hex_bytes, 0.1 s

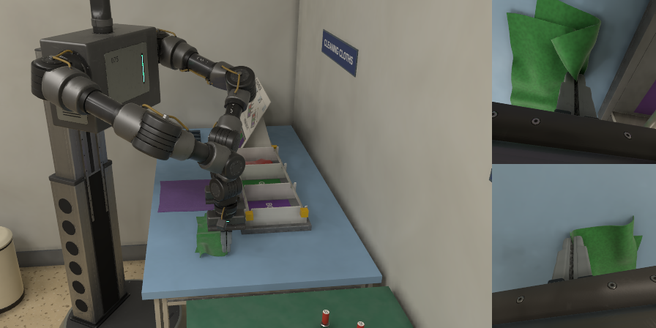R -52 839 1240, 0 100 0, -99 0 -12, 2. L -71 839 1404, 0 100 0, 99 0 12, 2. Base. Camera 1662, 0 41 91, 100 -1 0

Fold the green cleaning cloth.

8087FC8017FD7F87FFD5C7F58028018057F87E7D4F800800800
